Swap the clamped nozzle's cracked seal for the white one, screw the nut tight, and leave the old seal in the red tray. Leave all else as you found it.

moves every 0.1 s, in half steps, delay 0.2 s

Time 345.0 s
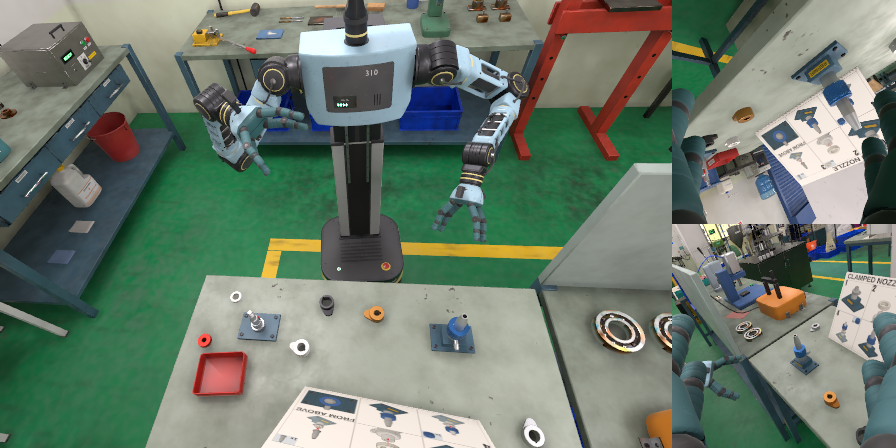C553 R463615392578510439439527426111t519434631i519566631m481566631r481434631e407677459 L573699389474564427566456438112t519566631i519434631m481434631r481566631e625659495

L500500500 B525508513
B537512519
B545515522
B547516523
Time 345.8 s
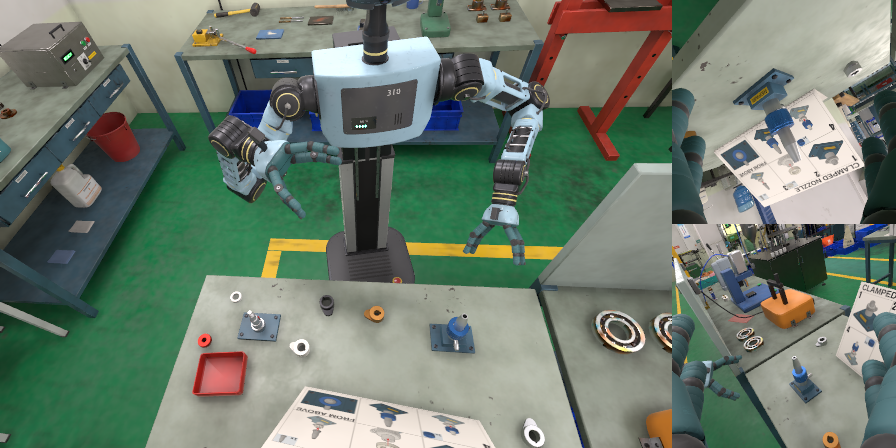C553 R484615360584510446446527421111t519434631i519566631m481566631r481434631e420677426 L594699368481564426571457445112t519566631i519434631m481434631r481566631e635659481

hold
hold
hold
hold
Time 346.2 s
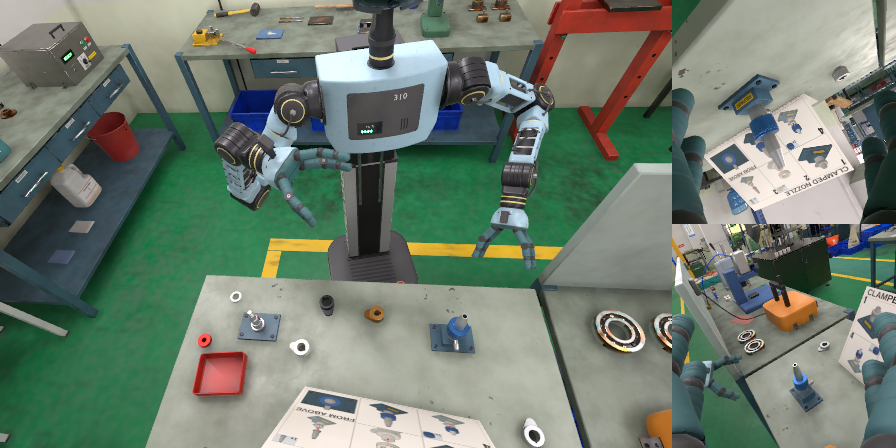C553 R487615357585510448447527419111t519434631i519566631m481566631r481434631e424677418 L597699366482563425572456446112t519566631i519434631m481434631r481566631e637658478

hold
hold
hold
hold
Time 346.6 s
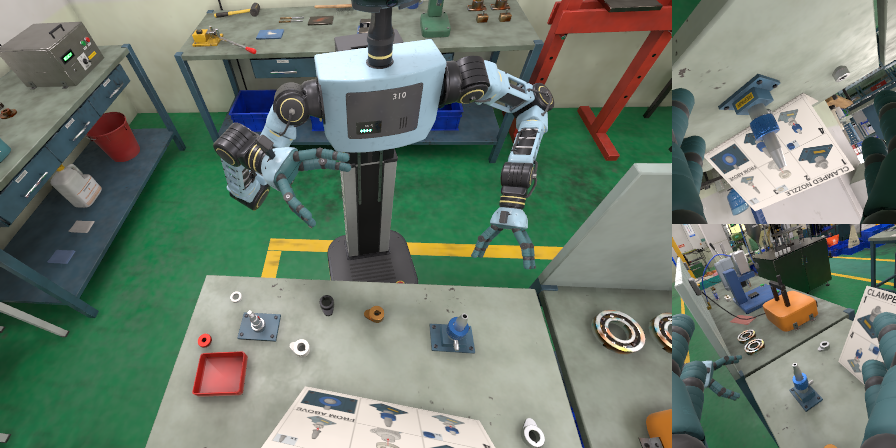C553 R488615356585510448447527420111t519434631i519566631m481566631r481434631e424677418 L597699366482564425572457446112t519566631i519434631m481434631r481566631e637659477

hold
hold
hold
R502510496503502503500t500511500i500490500m500490500r500510500 L496494490504502499500t500489500i500511500m500511500r500489500
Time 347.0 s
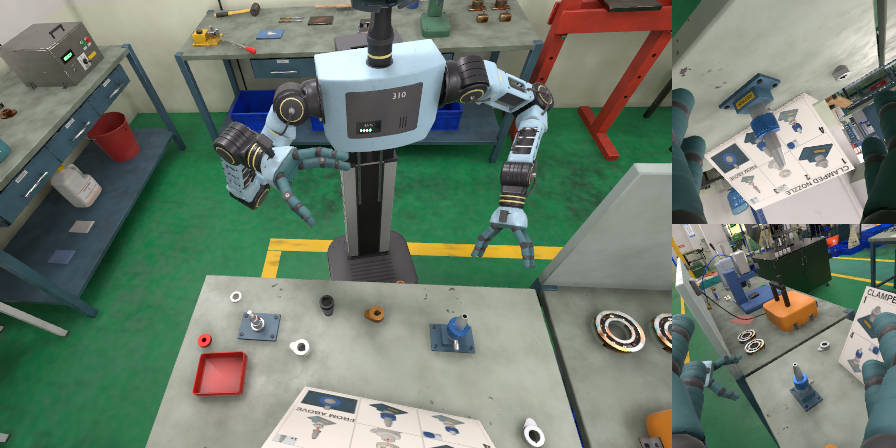C553 R487615357585510448447527420111t519434631i519566631m481566631r481434631e424677418 L597699366482564425572456446112t519566631i519434631m481434631r481566631e637659478

R501526489505504509500t500512500i500488500m500488500r500512500 L491488476512504495500t500488500i500512500m500512500r500488500
R503552473509508516500t500511500i500489500m500489500r500511500 L485476451522506491500t500489500i500511500m500511500r500489500e504520410
R505576458515510522500t500511499i500490499m500490499r500510499 L479468432530508489500t500489499i500510499m500511499r500489499e488538376
R508594447518514529500t500511500i500489500m500489500r500511500 L471462418536510486500t500489500i500511500m500511500r500489500e470544349
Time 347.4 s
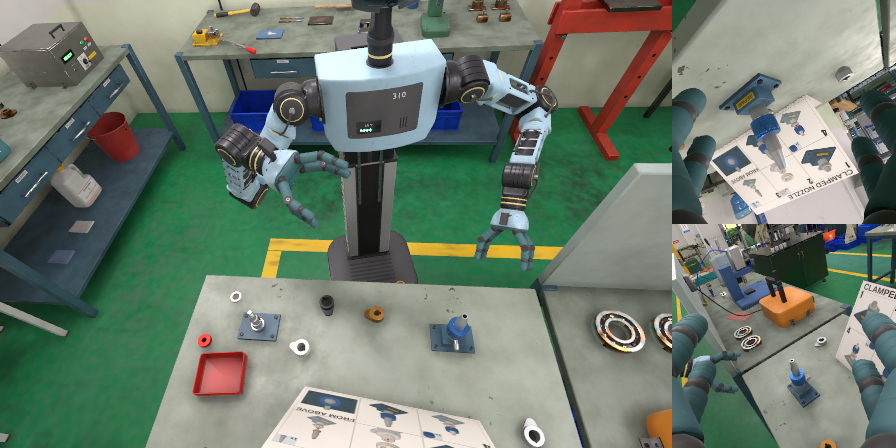C553 R488618356583514446445527421096t519445631i519557632m481557632r481443632e424677418 L596698363482567428570458443096t519556631i519443632m481443632r481557632e638658474

R510604442521516532500t500511500i500489500m500489500r500511500 L464458413538514485500t500489500i500511500m500511500r500489500e454532334
R513608443521518535500t500512500i500489500m500489500r500511500 L460456415538514485500t500488500i500512500m500512500r500488500
R514610444521518535500t500512500i500489500m500489500r500511500 L454456420538514485500t500489500i500511500m500511500r500489500
R520610447521516535500t500505500i500489500m500489500r500511500e504486469 L446460425538512485500t500495500i500510500m500510500r500490500
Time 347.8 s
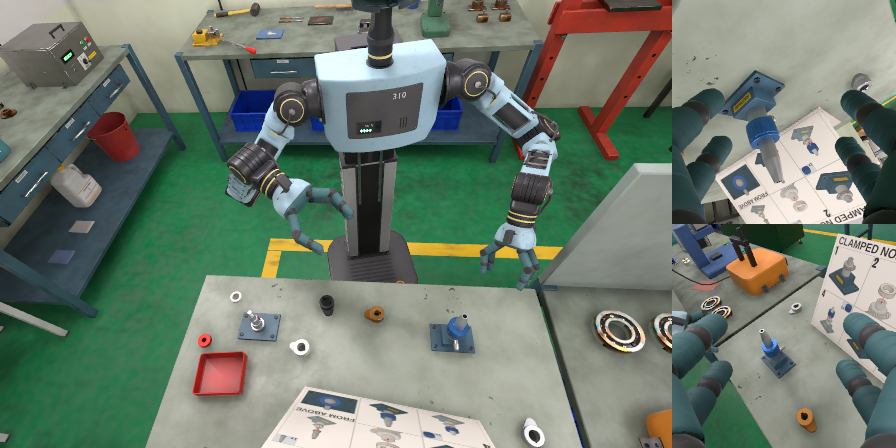C553 R490636345575534443434525429071t519457631i519545631m481545631r481455631e421675419 L591692349484583446563467430072t519543631i519455631m481455631r481545631e634665449

R525610450521516535500t500505500i500496500m500496500r500504500e519492461 L440466431538512485500t500496500i500505500m500505500r500495500
R533610453521518535500i500495500m500495500r500505500e533496453 L431472436536512483500t500499500i500501500m500501500r500499500
R540610455521518535500t500508499i500491499m500491499r500509499e545500451 L425476441536512483500t500492499i500509499m500509499r500491499
R546610458521518535500t500501500i500497500m500497500r500503500e558502448 L419480447536512483500t500499500i500501500m500501500r500499500
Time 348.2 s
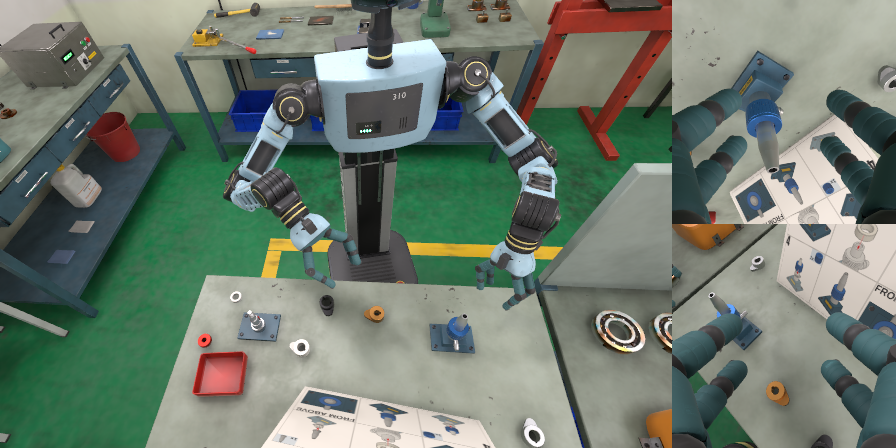C553 R492654336561554442424519438053t519466631i519535631m481535631r481465631e421672414 L583687337488594467555479419054t519535631i519465631m481465631r481535631e620662420

R550608463522516534500e568504447 L420484454535510485500t500494499i500510498m500510498r500490498
R550602466521516532500i500502500m500502500r500498500e573504450 L435488464526508487500t500503500i500498500m500498500r500502500
R548594470518514529500 L456492478516506491500
R538570479513512523500 L478494490507502496500
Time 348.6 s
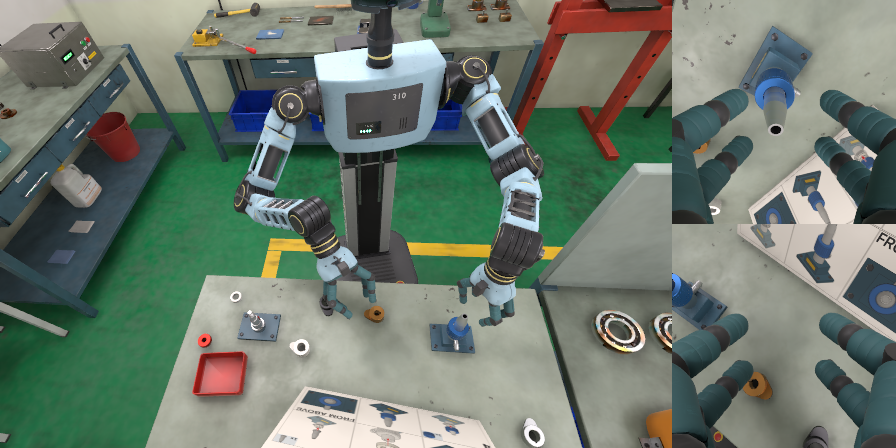C553 R501678326539575447414509450046t519469631i519531631m481531631r481469631e430673405 L567684326497600495546497411043t519530631i519471631m481471631r481529631e599649400

R529546487506508516500 L493496498501500499500
R516522497502504509500
hold
L500500503
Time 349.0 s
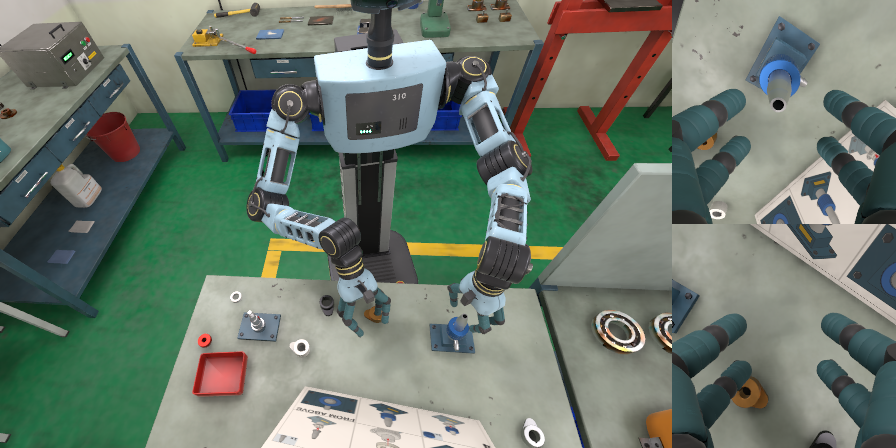C553 R507691322524584451410501456047t519468631i519532631m481532631r481468631e441673399 L563683324500600501545501410050t519533631i519467631m481468631r481532631e588642395

hold
hold
hold
hold
hold
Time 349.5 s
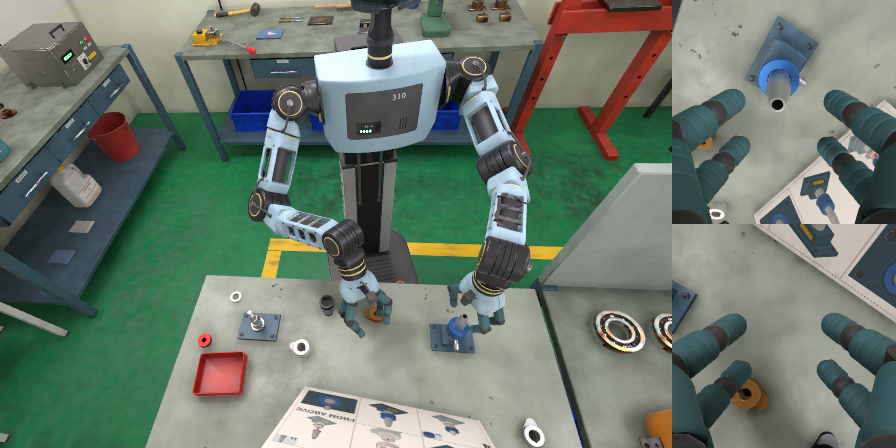C553 R507691322524584451410500456047t519468631i519532631m481532631r481468631e442673398 L563683323500600500545500411050t519533631i519467631m481467631r481533631e588642395

R500496503 L503500506
hold
hold
hold
L500510506t500499500i500502500m500502500r500498500
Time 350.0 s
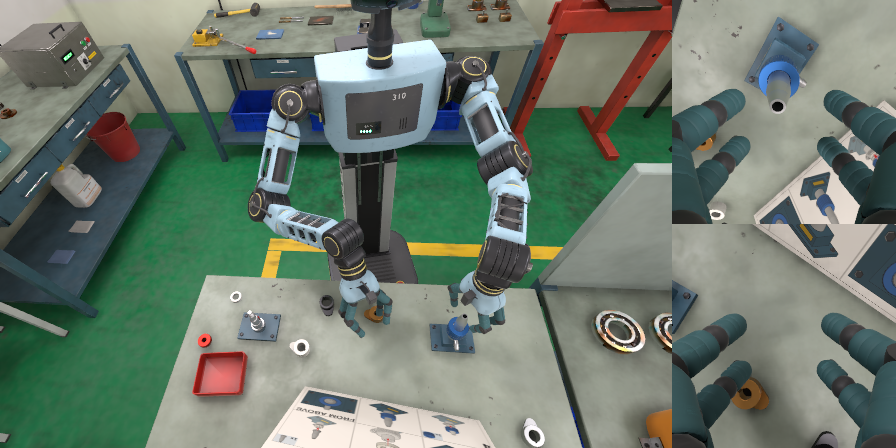C553 R507691322524584451410500457047t519468631i519532631m481532631r481468631e442673398 L563683324500600500545500411050t519533631i519467631m481467631r481533631e588642395

L500524506t500496500i500507499m500507499r500493499
L498550507t500499500i500501500m500501500r500499500
L497572508i500499500m500499500r500501500
L497580508
L497576508
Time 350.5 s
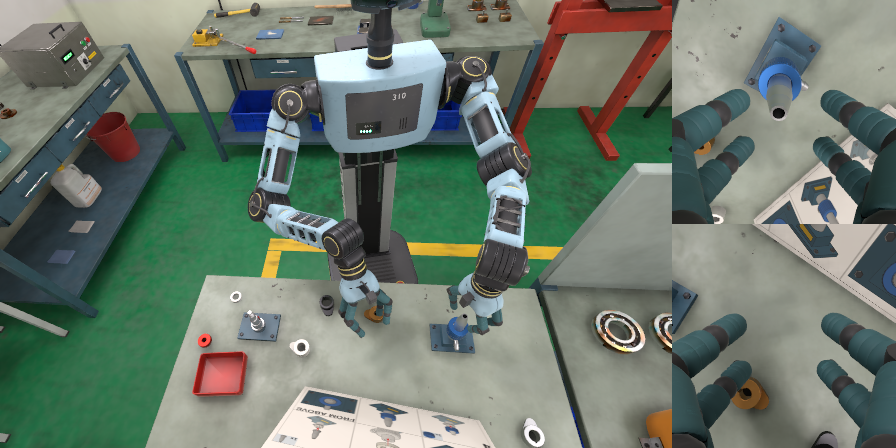C553 R507691322524584451410500457047t519468631i519532631m481532631r481468631e442673398 L563688324500600500545500411044t519531631i519471631m481471631r481529631e588644396

L498566507
L498558504
L500546503
L501534504
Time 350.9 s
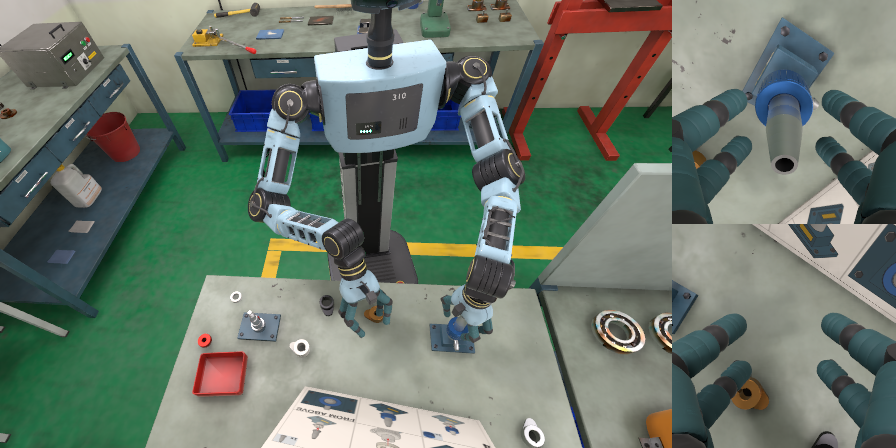C553 R507691322524584451410500457047t519468631i519532631m481532631r481468631e442673398 L562702325500600500545500411047t519532631i519468631m481469631r481531631e587650397

L501520504
hold
hold
Lt500495500i500505500m500505500r500495500
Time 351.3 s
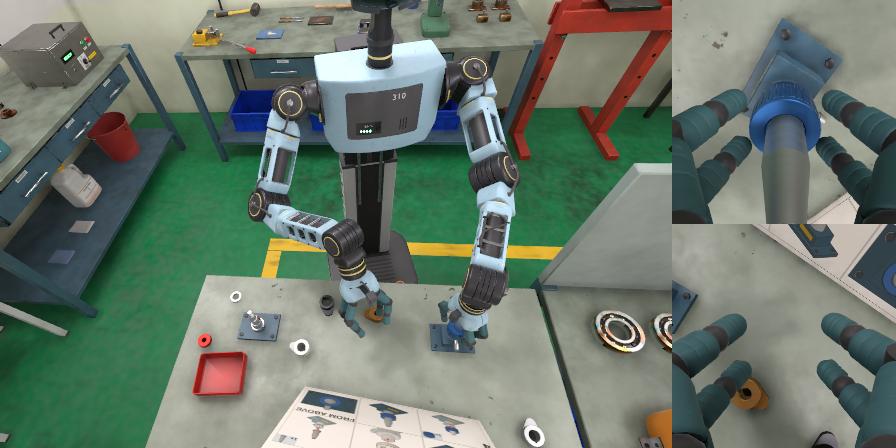C553 R507691322524584451410500457047t519468631i519532631m481532631r481468631e442673398 L562709325500600500545500411048t519532631i519468631m481469631r481531631e586652398

hold
hold
Lt500496500i500505500m500505500r500495500
Lt500496500i500505500m500505500r500495500
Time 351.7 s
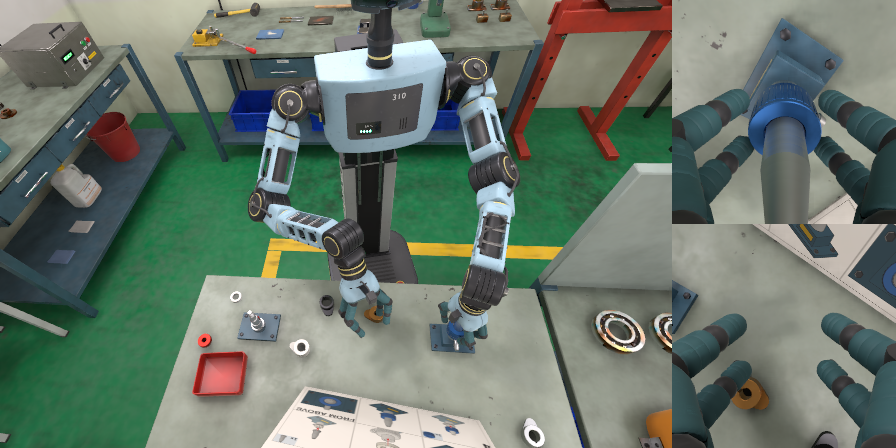C553 R507691322524584451410500457047t519468631i519532631m481532631r481468631e442673398 L562709325500600500545500411041t519529631i519471631m481471631r481529631e586653398

Lt500496500i500505500m500505500
Lt500496500i500505500m500499500r500501500
Lt500501500i500501500m500501500r500499500
Lt500488497i500518494m500520494r500480494
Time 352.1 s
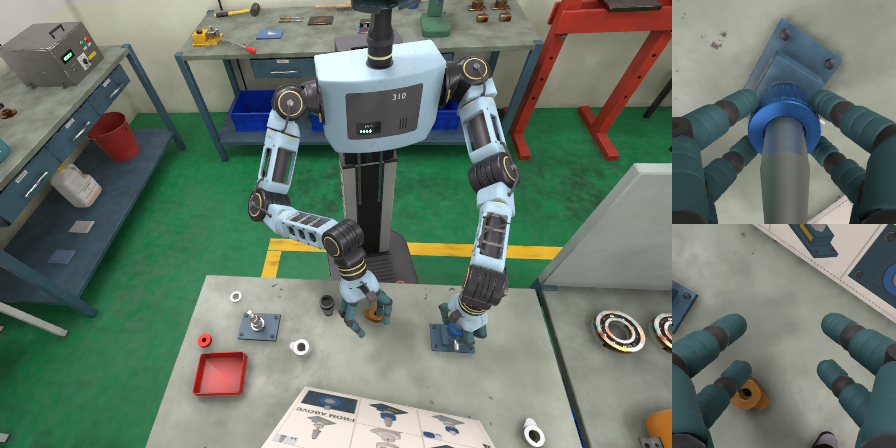C553 R507691322524584451410500457047t519468631i519532631m481532631r481468631e442673398 L562709325500600500545500411033t519525631i519476631m481475631r481526631e586653398

Lt500478491i500532485m500535484r500465484
Lt500477490i500534483m500535482r500464482
Lm500534483r500465483
hold
Lt499480492
hold
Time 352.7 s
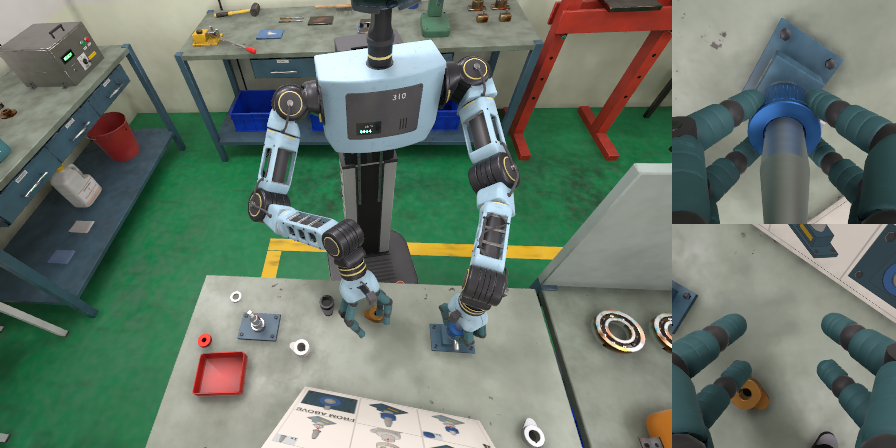C553 R507691322524584451410500456047t519468631i519532631m481532631r481468631e442673398 L562710325500600500545500411025t519521630i519479630m481478631r481523631e586653398

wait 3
L498496504
hold
hold
L500494503500454500500
L500494503500408500500
L500494503500378500500t499479491i500534481m500536481r500464481
L500494503499370499500t499476489i500538477m500540477r500460477
L500494503499368499500t499473487i500542473m500543473r500456473
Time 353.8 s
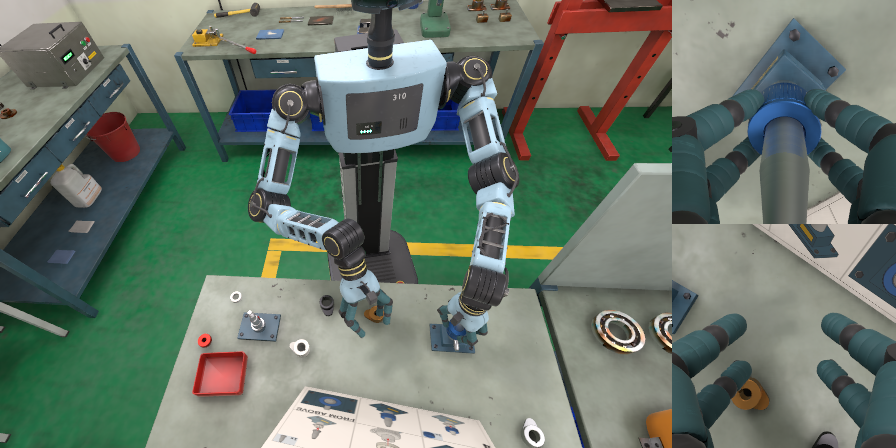C553 R507691322524584451410500456047t519468631i519532631m481532631r481468631e442673398 L562710325500600500566501424025t520520630i519479630m481478631r481523631e585653398

L500494503500368500500t499472486i500543471m500545470r500455471
L500494503499370501500
L503494503499370501500
L503494503500370500500
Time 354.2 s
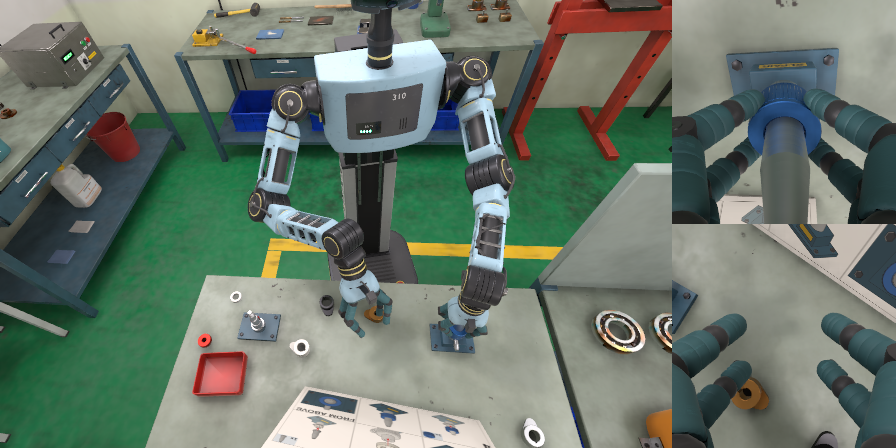C553 R507691322524584451410500457047t519468631i519532631m481532631r481468631e442673398 L562710325500600500600500497024t520520629i519480630m481478631r481523631e584654399

L503494503500368500500
L503494503500368500500
L503494503499370501500
L503494506499370501500
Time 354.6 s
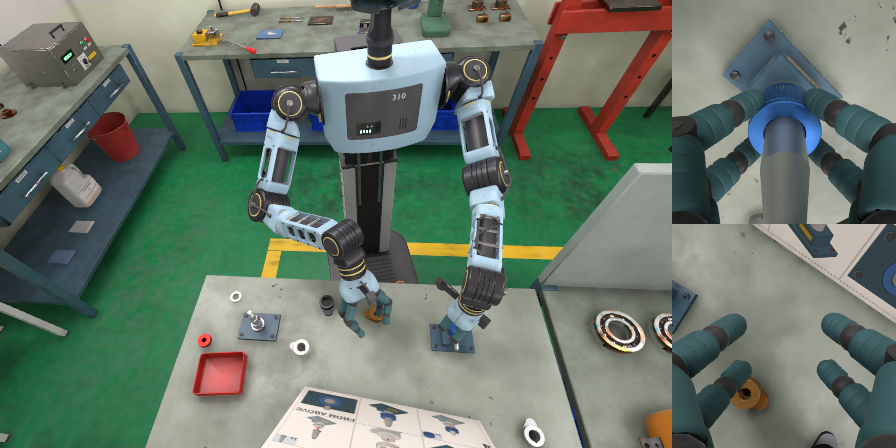C553 R507691322524584451410500457047t519468631i519532631m481532631r481468631e442673398 L562710325500600500570500571023t520519629i519480630m481478631r481523631e582656399

L503494506499370501500
L503494506500370500500e493496498
R503498506 L503494506500370500500
L503494506499370501500
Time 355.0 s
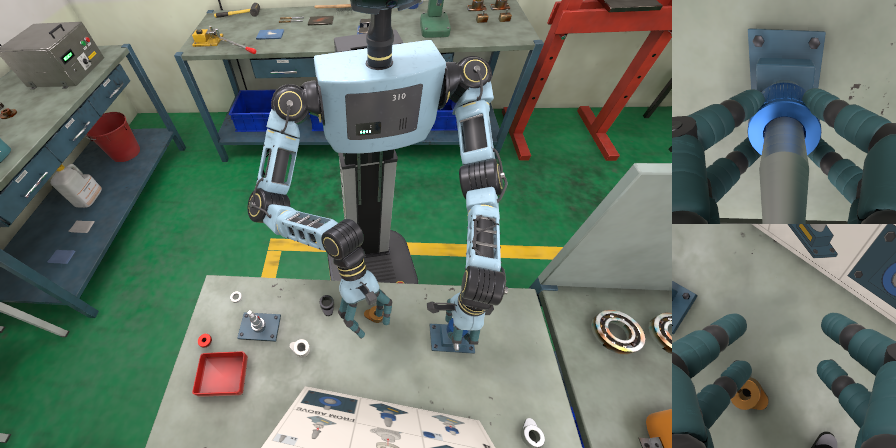C553 R507691322524584451410500457047t519468631i519532631m481532631r481468631e442673398 L562709325500600500495500600023t520519629i519480630m481478631r481523631e580657400

L503494506499368501500
L503494506499368501500t498474487i501543471m501545470r501455470
L501494507500370500500
L501494507500370500500i501543471m501544470r501455471
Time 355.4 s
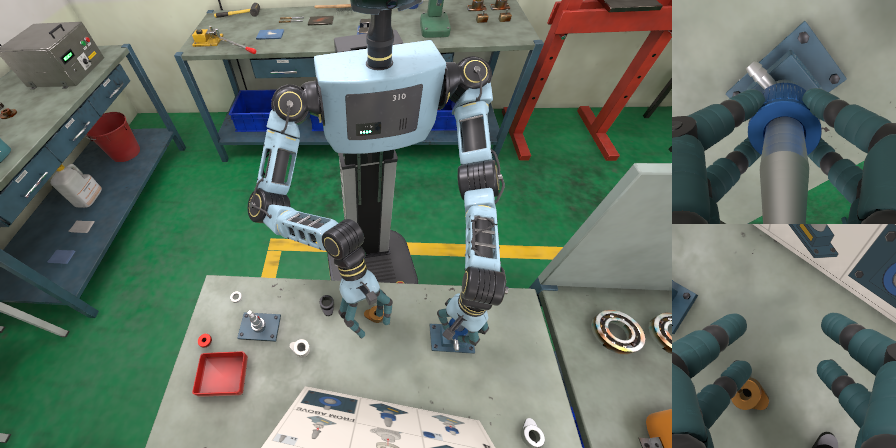C553 R507691322524584451410500457047t519468631i519532631m481532631r481468631e442673398 L562709324500600500423500564023t520519629i519480630m481478631r481523631e578658400

L501494507499370501500i501543471m501544470r501455471
L501494507497370500500i501542471m501544470r501455471
L500494506497370500500i501542471m501544470r501455471
L500494506500370500500i501542471m501544470r501455471
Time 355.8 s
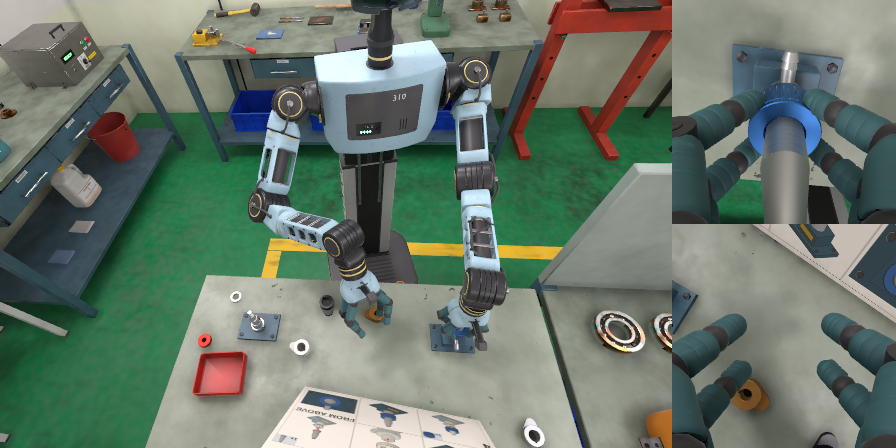C553 R507691322524584451410500457047t519468631i519532631m481532631r481468631e442673398 L562709325500600501401500486023t520519629i519480630m481478631r481523631e576658400

L500494506500376500500t499479491i501534481m501536480r501464481
L500494506500410500500t499493498i501513496m501514496r501486496
R500498503 L498494504499448499500t500501500i500499500m500499500r500501500
Lt500503500i500497500m500497500r500503500
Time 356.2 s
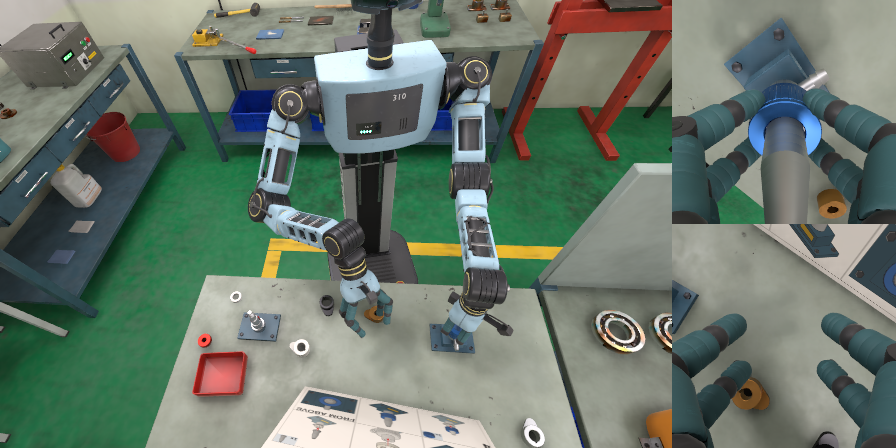C553 R507691322524584451410500456047t519468631i519532631m481532631r481468631e442673398 L562709325500600501442500418023t520520629i519480630m481478631r481523631e573659401

Lt500504500i500496500m500496500r500505500
Lt499506501i500493500m500495500r500505500
L500498506500500500500t499507501i500493500m500495500r500505500
Lt499505501m500497500r500502500
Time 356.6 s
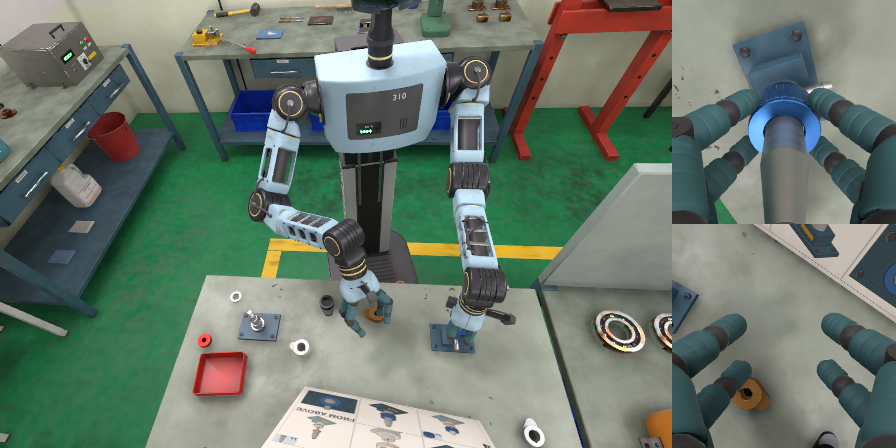C553 R507691322524584451410500456047t519468631i519532631m481532631r481468631e442673398 L562709325500600500463500407030t520523630i519477631m481475631r481526631e572659401

Lt499502500i500498500
L503498503500508500500
L503498503500544500500
L501498504500586500500
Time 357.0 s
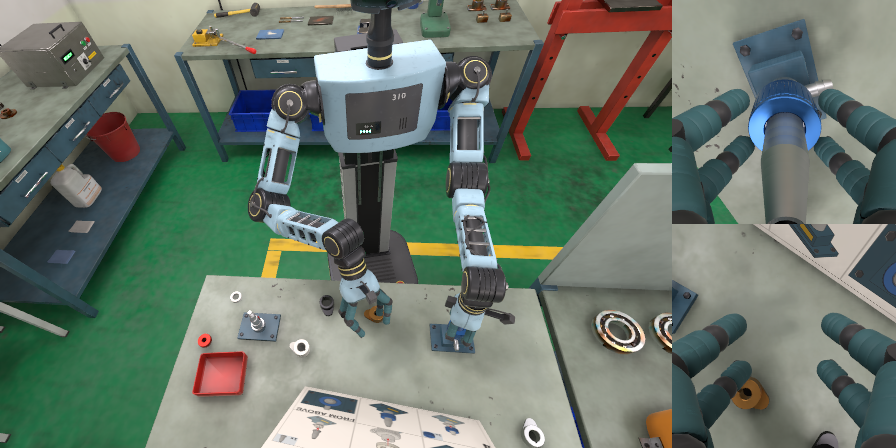C553 R507691322524584451410500457047t519468631i519532631m481532631r481468631e442673398 L562709325500600500463500407044t519530631i519470631m481471631r481530631e572659401

L501498504500614500500
L501498504500624500500e520492495
L500498503500626500500
L501500504500626500500
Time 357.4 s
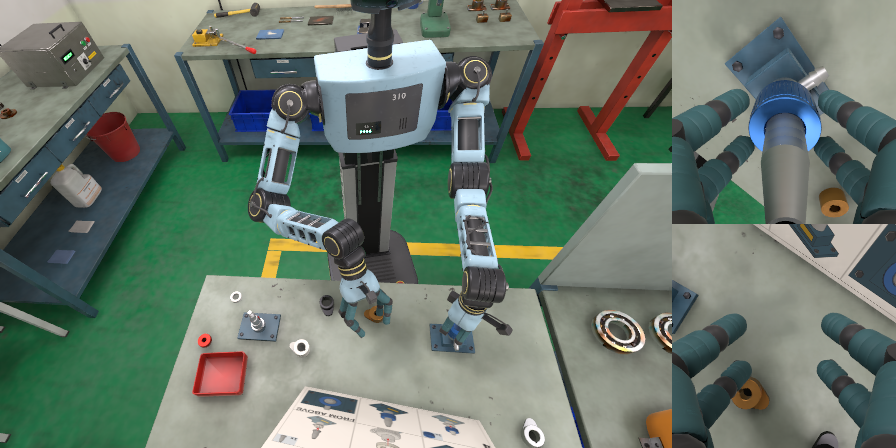C553 R507691322524584451410500456047t519468631i519532631m481532631r481468631e442673398 L562709325500600500427500432044t519530631i519470631m481471631r481530631e573659401

L501500504500626500500
L501498504500626500500
L500498503500626500500
L503498503500624500500
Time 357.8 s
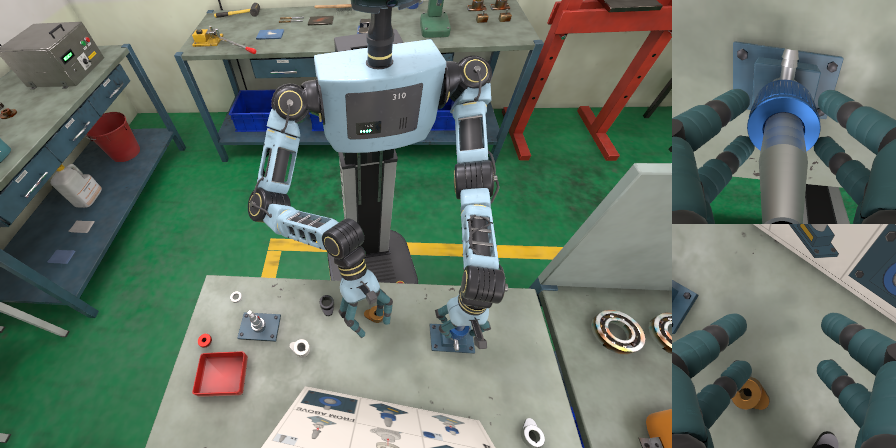C553 R507691322524584451410500456047t519468631i519532631m481532631r481468631e442673398 L562709325501600500400501505044t519530631i519470631m481471631r481530631e576658400

L503498503500624500500
L501498504501626501500
L501498504501626499500
L501498504501626499500
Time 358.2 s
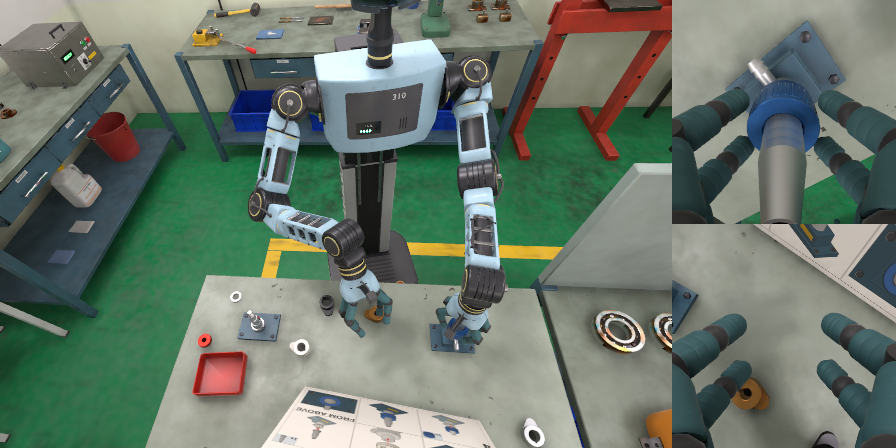C553 R507691322524584451410500456047t519468631i519532631m481532631r481468631e442673398 L562709325500600500434501575044t519530631i519470631m481471631r481530631e579658400

L500498503500626500500
L500498503501626501500
L501498504500626500500
L501498504500626500500
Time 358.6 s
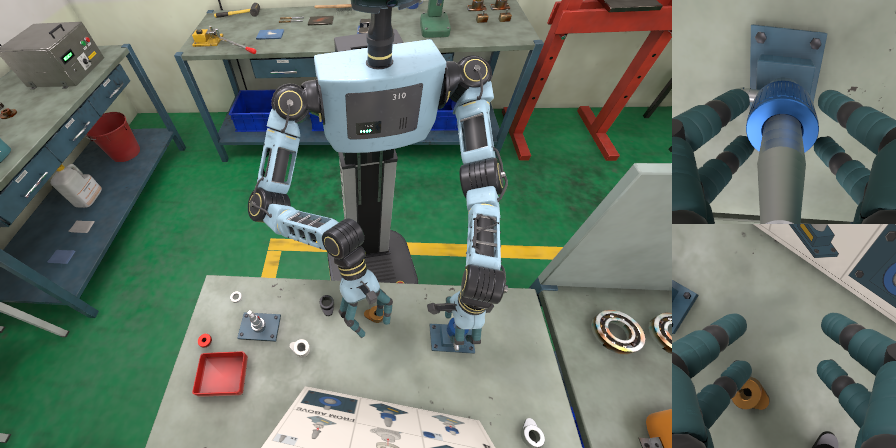C553 R507691322524584451410500456047t519468631i519532631m481532631r481468631e442673398 L562709325500600500508500600044t519530631i519470631m481471631r481530631e581657400

L501500504501626499500
L503500503501624499500
L500498503500624500500
L500496503500626500500
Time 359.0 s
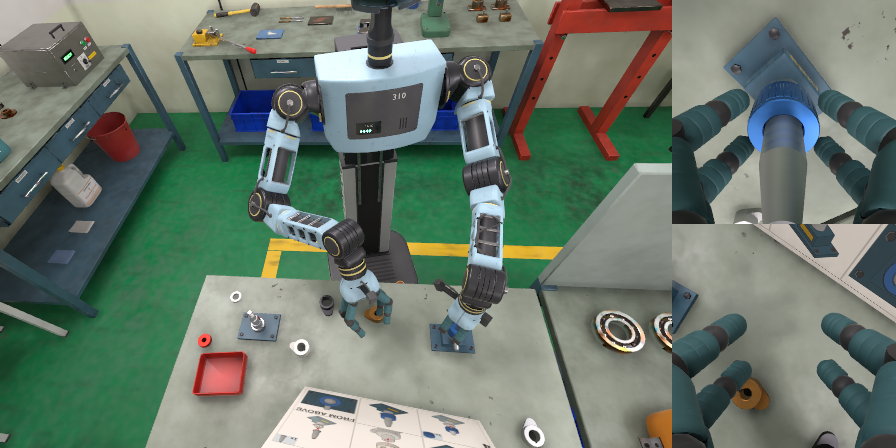C553 R507691322524584451410500456047t519468631i519532631m481532631r481468631e442673398 L562709325500600500577500563044t519530631i519470631m481471631r481530631e582656399

L500498503500626500500
L501498504500626500500
L501498504500626500500
L501498504500626500500
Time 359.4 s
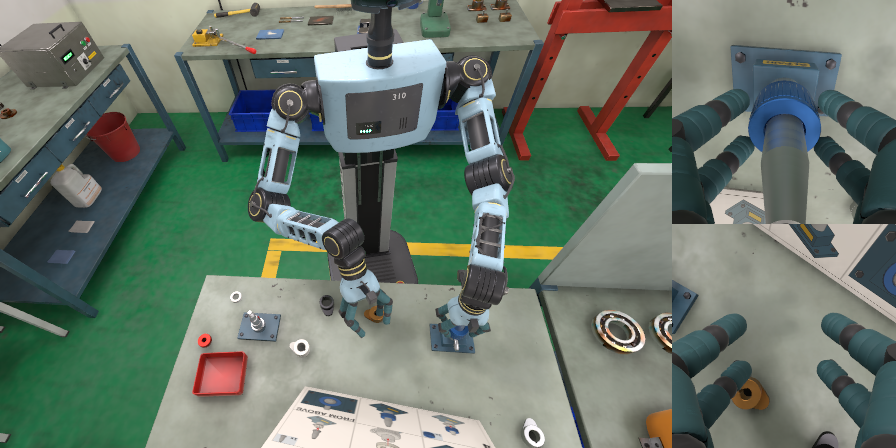C553 R507691322524584451410500456047t519468631i519532631m481532631r481468631e442673398 L562709325500600500599500489044t519530631i519470631m481471631r481530631e584654399

L501498504499626499500
L501498504499626499500
L500498503500626500500
L500500503501618499500t500496500i500505500m500505500r500495500
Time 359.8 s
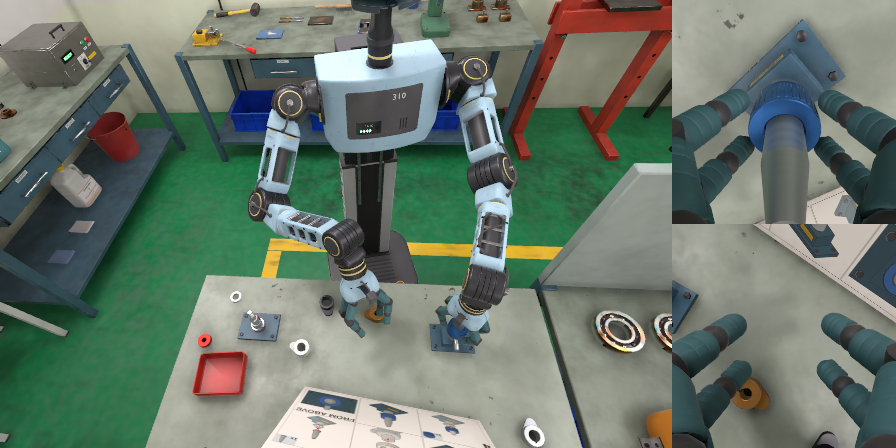C553 R507691322524584451410500456047t519468631i519532631m481532631r481468631e442673398 L562709325500600500561500421044t519530631i519470631m481471631r481530631e585653398

L500498503500586500500
L501498504500550500500t500496500m500505500r500495500
L501498504t500496500i500505500m500505500r500495500
L501498504500506500500t500496500i500505500m500505500r500495500
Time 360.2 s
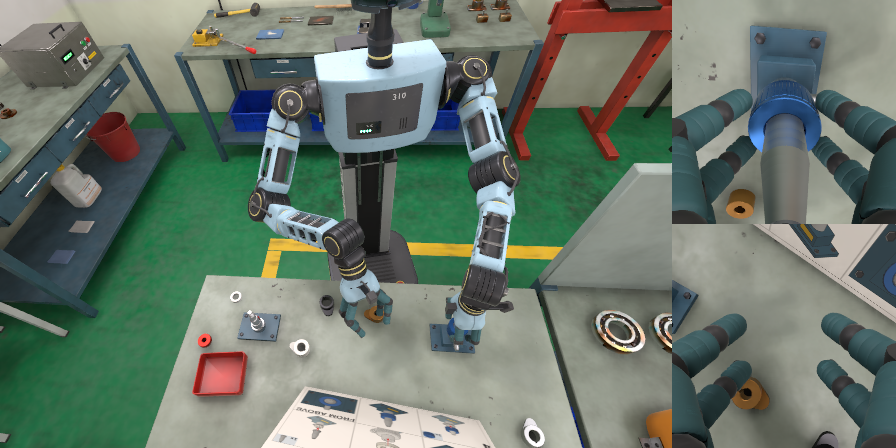C553 R507691322524584451410500457047t519468631i519532631m481532631r481468631e442673398 L562709325500600500499500400040t519528631i519472631m481472631r481528631e586652398

Lt500501500m500499500r500501500
L500498506500492500500t500495498i500509497m500510497r500490497
L500500506500456500500t500481494i500527489m500529488r500471488e499496499
L500498503500414500500t500470486i500541476m500543475r500456475
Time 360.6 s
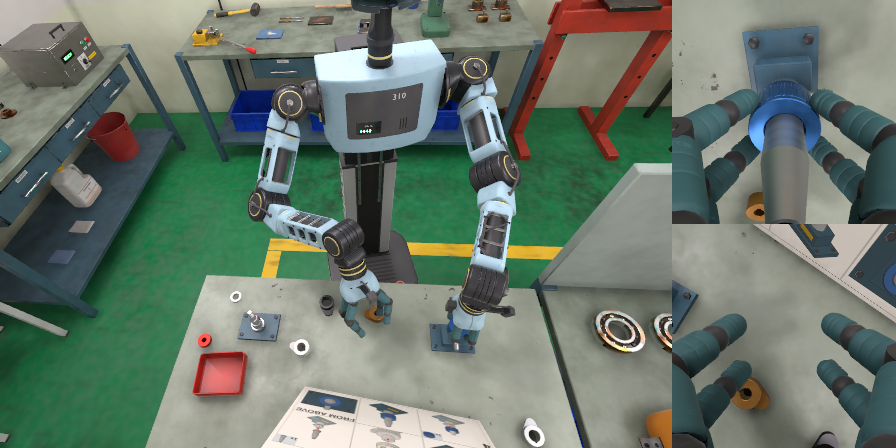C553 R507691322524584451410500457047t519468631i519532631m481532631r481468631e442673398 L562709325500600500484500401033t519525631i519476631m481476631r481525631e586652398

L500498503499386501500t500468484i500543472m500544471r500454471
L501498504499376501500i500543472
L501496504500374500500t499471486
L501496504500372500500
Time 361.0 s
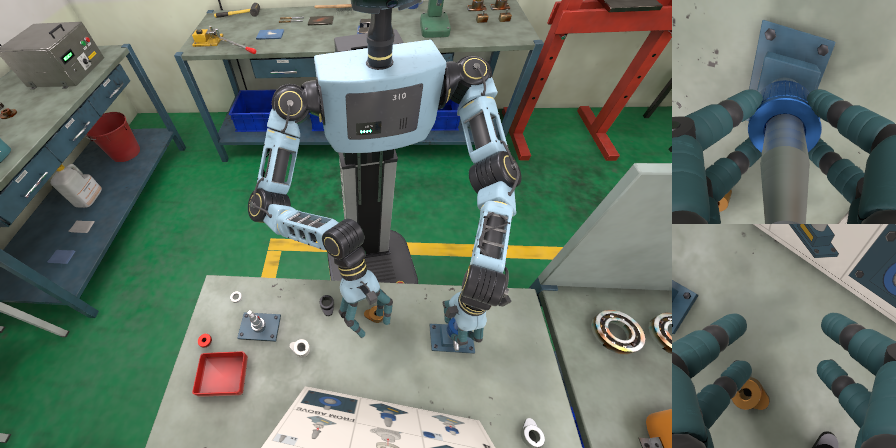C553 R507691322524584451410500457047t519468631i519532631m481532631r481468631e442673398 L562709325500600500528500404027t519522629i519479630m481479630r481522630e586652398

L501496504500374500500
L501496504499374499500
L501496504500374500500
L501496504500374500500
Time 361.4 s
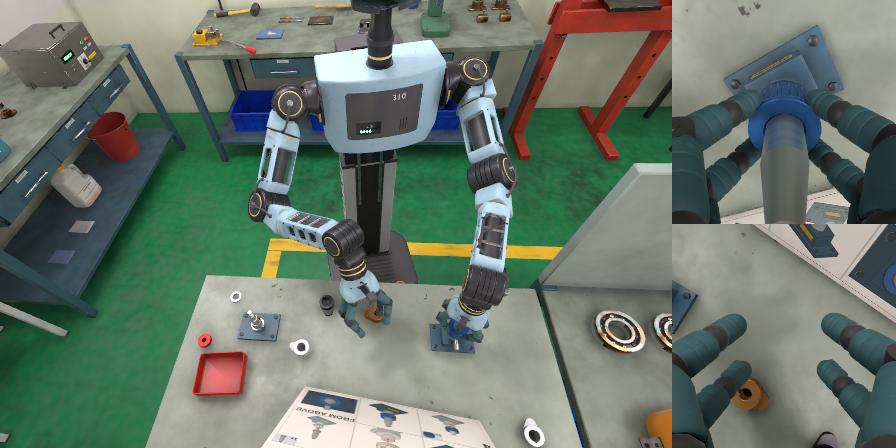C553 R507691322524584451410500457047t519468631i519532631m481532631r481468631e442673398 L562709325500600500588501453027t519521629i519479630m481479630r481522630e585653398

L501496504500374500500
L500496506500374500500
L500496506500374500500
L500496506500374500500
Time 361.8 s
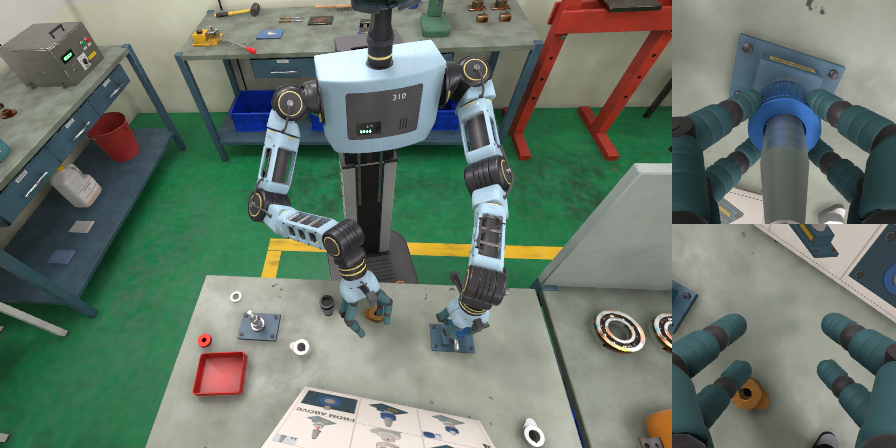C553 R507691322524584451410500457047t519468631i519532631m481532631r481468631e442673398 L562709325500600500595500531027t519521629i519479630m481479630r481521630e583655399

L500496506500374500500
L500496506500374500500
L500496506500374500500
L500496506499374501500e494500500
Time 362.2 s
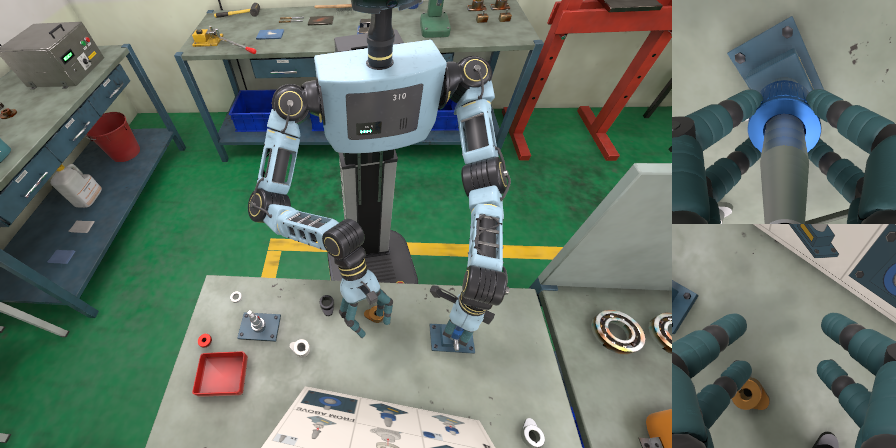C553 R507691322524584451410500456047t519468631i519532631m481532631r481468631e442673398 L562709325500600500544500590027t519521629i519479630m481479630r481521630e581656399

L500496506499374501500
L500496506499374501500
L500496506500374500500
L500496506500374500500
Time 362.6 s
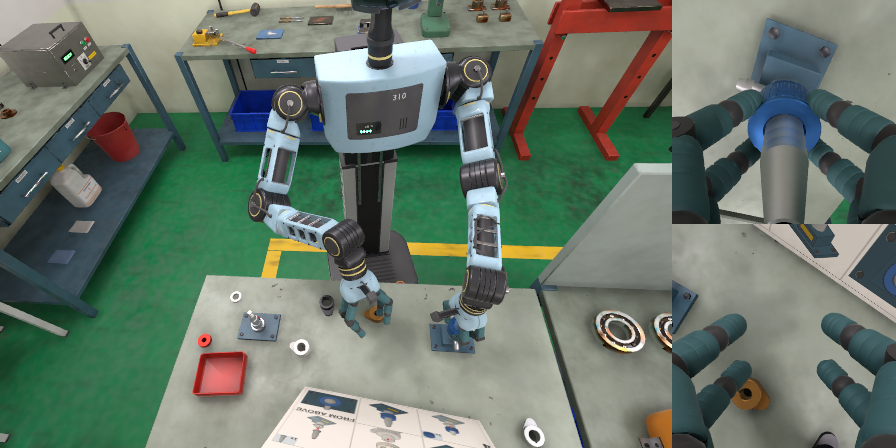C553 R507691322524584451410500456047t519468631i519532631m481532631r481468631e442673398 L562709325500600500466500594027t519521629i519479630m481479630r481521630e580657400

L500496506500374500500
L500496506499374501500
L500496506499374501500
L501496504499374501500
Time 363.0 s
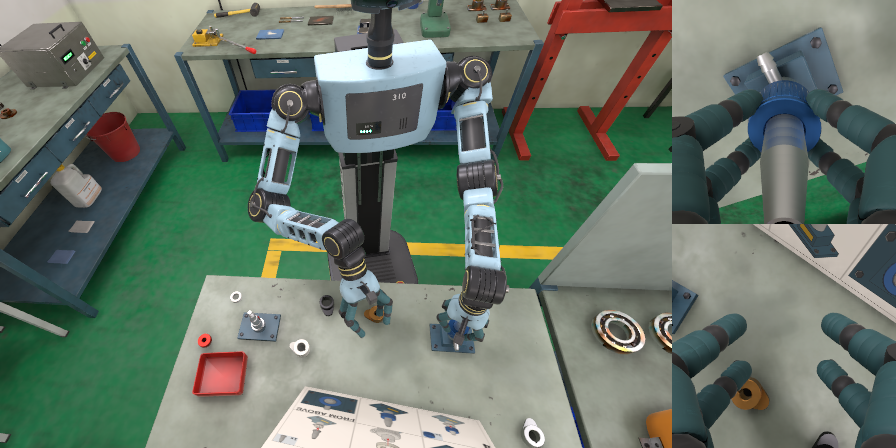C553 R507691322524584451410500457047t519468631i519532631m481532631r481468631e442673398 L562709325500600501409500541027t519521629i519479630m481479630r481521630e577658400

L500496503500374500500
L500496503499374499500
L500496503499374499500
L501496504497380500500t499478491i501535481m501535481r501465481
